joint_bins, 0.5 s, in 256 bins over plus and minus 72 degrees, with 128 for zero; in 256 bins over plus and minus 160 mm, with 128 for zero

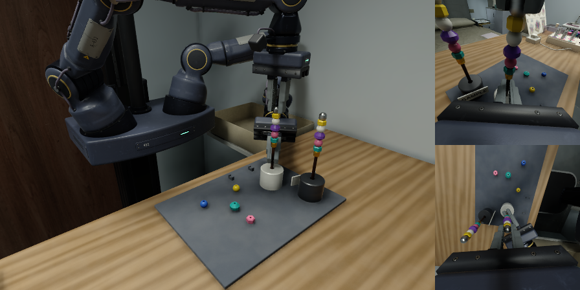R joints -25 59 28 57 141 -85 132, 512 107 1001, 0 0 -100, -98 -20 0, 15. L joints 57 63 54 116 132 3 -44, 513 106 870, 56 -72 -42, -79 -61 -1, 6. Torso joints 497. Base. Camera 875 -366 1189, -70 57 -44, 64 77 -2

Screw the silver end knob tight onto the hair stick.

125 127 122 128 133 130 163 21 128 128 128 128 128 128 128 0 128 128 128 128
